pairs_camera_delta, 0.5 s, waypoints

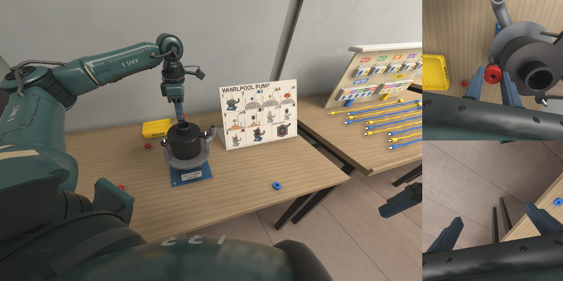R 414 164 268, 0 75 66, -88 -32 36, 110. L -115 -97 521, -1 75 66, 12 65 -75, 29. Base. Head 29 41. Camera 505, 0 -75 -66

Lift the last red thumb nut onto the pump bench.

R: position x=+0 y=+0 z=+0 | L: position x=+0 y=-2 z=-1 rotation rx=+0.5 ry=-51.1 rz=-45.0 grip=-12 | base forward=+0 left=+0 turn_left=+0.0
